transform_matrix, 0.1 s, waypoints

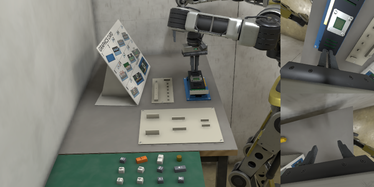R 560 -214 121, 0 0 -100, -88 -48 0, 67. L 397 1 64, 0 0 -100, 81 59 -1, 8. Base. Camera -186 1391 722, 48 -75 -46, -86 -51 -7
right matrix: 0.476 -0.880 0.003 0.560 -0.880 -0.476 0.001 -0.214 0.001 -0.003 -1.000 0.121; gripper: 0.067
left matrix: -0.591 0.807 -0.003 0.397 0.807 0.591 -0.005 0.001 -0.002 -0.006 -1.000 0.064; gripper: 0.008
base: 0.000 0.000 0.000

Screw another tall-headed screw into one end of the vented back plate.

right matrix: 0.476 -0.880 0.002 0.560 -0.880 -0.476 0.002 -0.215 -0.001 -0.003 -1.000 0.121
left matrix: -0.595 0.804 -0.003 0.397 0.804 0.595 -0.005 0.001 -0.002 -0.005 -1.000 0.066; gripper: 0.018
base: 0.000 0.000 -0.001
